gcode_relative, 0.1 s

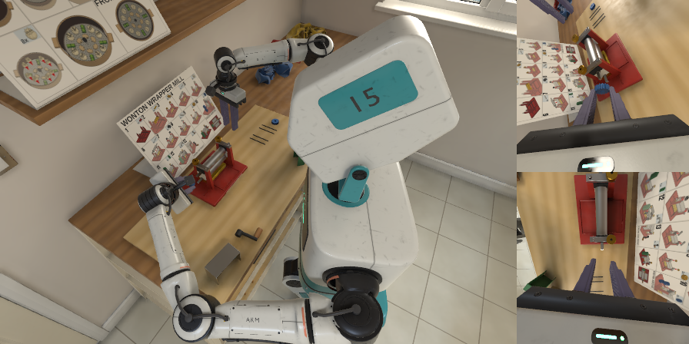R 419 -423 1048, 0 0 -100, 83 -56 0, 34. L 526 -168 987, 0 -73 -69, -69 50 -53, 31. Base. Camera 214 401 1773, 8 -64 -77, -99 -12 0

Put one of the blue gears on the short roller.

T2 G91 G1 X-0.5 Y-8.2 Z-3.1 A-0.1 B4.0 C2.4 S20.7
